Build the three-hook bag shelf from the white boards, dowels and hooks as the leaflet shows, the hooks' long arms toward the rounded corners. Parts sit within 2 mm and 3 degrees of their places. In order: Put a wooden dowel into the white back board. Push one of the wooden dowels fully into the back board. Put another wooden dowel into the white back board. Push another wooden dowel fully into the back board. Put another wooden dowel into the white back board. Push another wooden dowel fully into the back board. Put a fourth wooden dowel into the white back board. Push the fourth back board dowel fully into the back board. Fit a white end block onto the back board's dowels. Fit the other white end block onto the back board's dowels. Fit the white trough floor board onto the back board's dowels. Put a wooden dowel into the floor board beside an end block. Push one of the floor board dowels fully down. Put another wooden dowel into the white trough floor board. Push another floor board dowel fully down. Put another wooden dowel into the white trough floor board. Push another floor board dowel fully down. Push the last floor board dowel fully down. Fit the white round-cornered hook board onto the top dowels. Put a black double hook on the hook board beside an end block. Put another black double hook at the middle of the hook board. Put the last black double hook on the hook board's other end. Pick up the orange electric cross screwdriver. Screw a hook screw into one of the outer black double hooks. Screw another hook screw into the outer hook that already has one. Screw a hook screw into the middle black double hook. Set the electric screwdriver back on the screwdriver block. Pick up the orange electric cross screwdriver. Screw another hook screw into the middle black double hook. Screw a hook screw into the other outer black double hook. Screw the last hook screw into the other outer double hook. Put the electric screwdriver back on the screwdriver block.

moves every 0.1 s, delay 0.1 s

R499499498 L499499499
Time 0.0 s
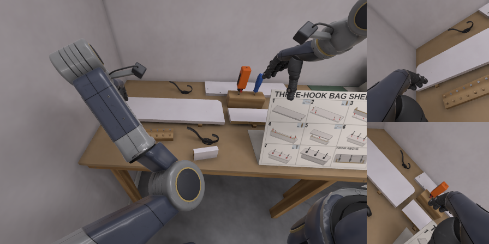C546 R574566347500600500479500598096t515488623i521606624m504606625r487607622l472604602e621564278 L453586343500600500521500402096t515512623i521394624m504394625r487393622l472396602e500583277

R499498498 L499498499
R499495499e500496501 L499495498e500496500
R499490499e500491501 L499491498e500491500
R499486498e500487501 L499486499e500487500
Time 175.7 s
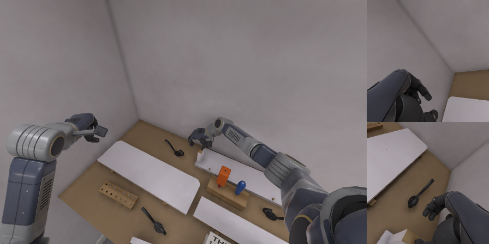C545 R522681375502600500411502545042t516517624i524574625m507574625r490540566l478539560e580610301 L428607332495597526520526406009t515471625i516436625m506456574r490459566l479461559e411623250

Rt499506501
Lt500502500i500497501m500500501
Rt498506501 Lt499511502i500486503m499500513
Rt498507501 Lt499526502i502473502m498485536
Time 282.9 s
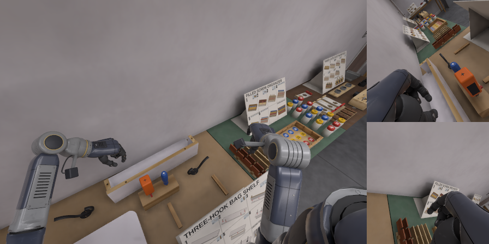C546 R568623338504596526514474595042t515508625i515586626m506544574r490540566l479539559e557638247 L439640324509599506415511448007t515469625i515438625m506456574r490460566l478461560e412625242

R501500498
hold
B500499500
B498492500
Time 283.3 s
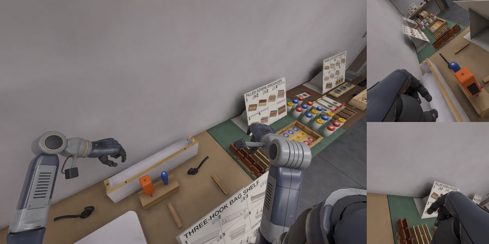C546 R568623338503596526513473595042t515508625i515586626m506544574r490540566l479539559e557638247 L439640324509599506415511448007t515469625i515438625m506456574r490460566l478461560e412625241

B494478500
B491464500
B489453500
B487448499
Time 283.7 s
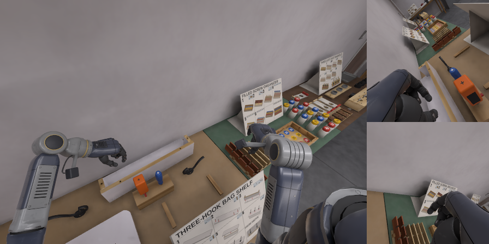C546 R569623337504596526513473595042t515508625i515586626m506544574r490540566l479539559e558638247 L441641324510599506415511448007t515469625i515438625m506456574r490460566l478461560e413625242

B487449499
B489456499
B492468500
B496483500
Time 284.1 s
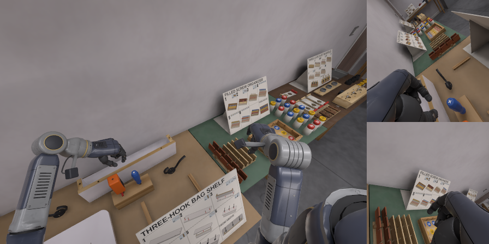C546 R567624338503596526514474595042t515508625i515586626m506544574r490540566l479539559e552638247 L438640324508600506415510448007t515469625i515438625m506456574r490460566l478461560e406625242

hold
hold
hold
hold
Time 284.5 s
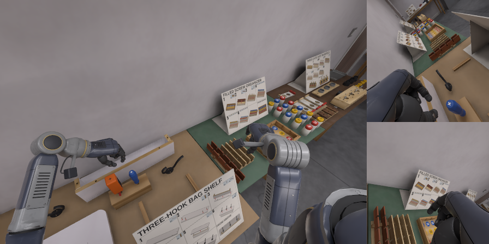C546 R567623338504596526513473596042t515508625i515586626m506544574r490540566l479539559e558638247 L439641324509599506416511448007t515469625i515438625m506456574r490460566l478461560e412625241

hold
hold
hold
hold
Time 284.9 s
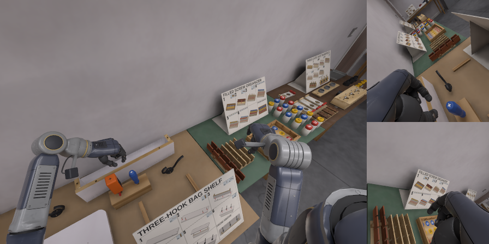C546 R568624338503596526514473595042t515508625i515586626m506544574r490540566l479539559e556638247 L439640324509599506415511448007t515469625i515438625m506456574r490460566l478461560e411625241

hold
hold
Le504502502
Le512506504
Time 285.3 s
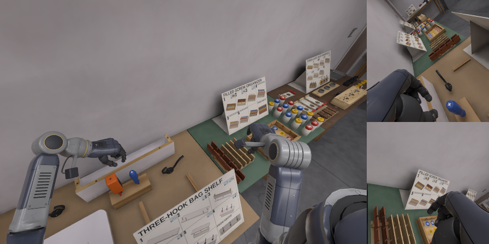C546 R568624338504596526513473595042t515508625i515586626m506544574r490540566l479539559e558638247 L439640324509599506415511448007t515469625i515438625m506456574r490460566l478461560e412625241

Le517508506
Le517507507
Le517506507
Le515505506
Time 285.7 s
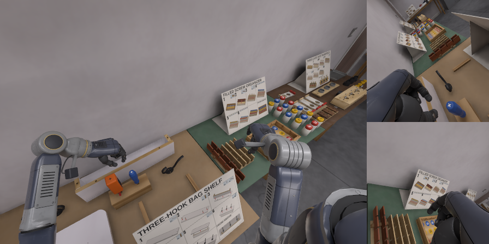C546 R568624338503596526513473595042t515508625i515586626m506544574r490540566l479539559e557638247 L439640324509599506415511448007t515469625i515438625m506456574r490460566l478461560e418628244

hold
hold
hold
L497502492500496500500
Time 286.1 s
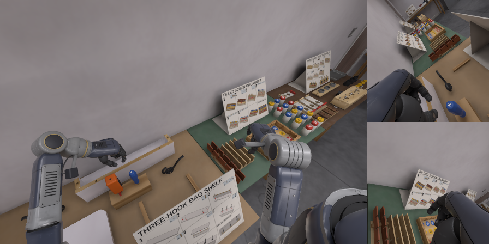C546 R568624338503596526513473595042t515508625i515586626m506544574r490540566l479539559e557638247 L439640324509599506415511448007t515469625i515438625m506456574r490460566l478461560e422629245

L493506484500492500500
L488510475499488500500
L484513468499484500500
L482515464499482500500
